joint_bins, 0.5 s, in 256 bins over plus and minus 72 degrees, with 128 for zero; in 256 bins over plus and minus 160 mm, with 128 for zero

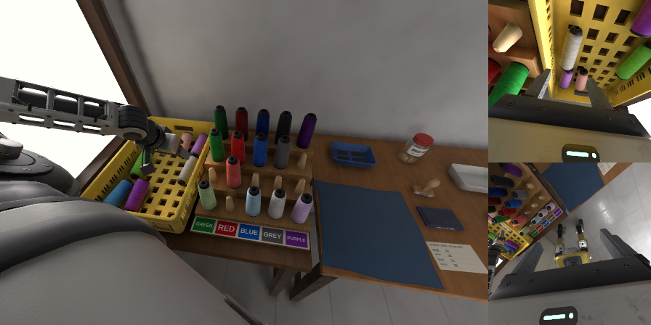R joints 151 14 -121 75 -32 99 -132, 396 -73 571, 0 0 -100, 0 -100 0, 110. L joints 38 101 -74 122 49 -40 -114, 338 468 151, 42 15 -90, -35 94 0, 69. Torso joints 474. Base. Head 34 48. Camera 105 44 586, 56 37 -74, 56 -83 0

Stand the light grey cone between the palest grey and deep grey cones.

128 128 128 128 128 128 128 255 125 123 124 122 120 133 133 160 128 128 128 128 128 128
